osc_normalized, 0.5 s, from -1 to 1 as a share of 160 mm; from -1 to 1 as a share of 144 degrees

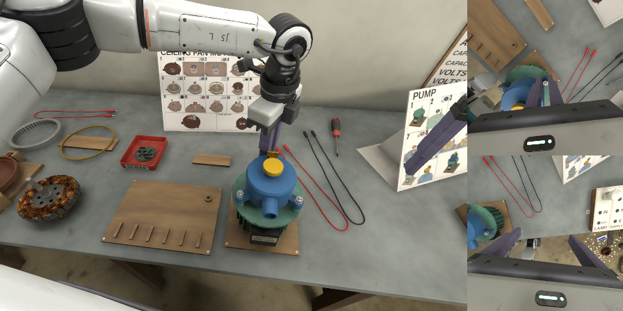R 441 -287 278, 0 0 -100, -11 -99 0, 128. L 503 32 181, 0 0 -100, 93 -37 0, 16. Base. Head 15 48. Camera 146 21 560, 65 17 -74, 26 -97 0

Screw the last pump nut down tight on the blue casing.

[0.000, 0.000, 0.000, 0.000, 0.000, 0.000, -1.00, 0.007, -0.004, 0.000, 0.000, -0.001, -0.078, 1.00, 0.000, 0.000, 0.000, 0.000, 0.000]
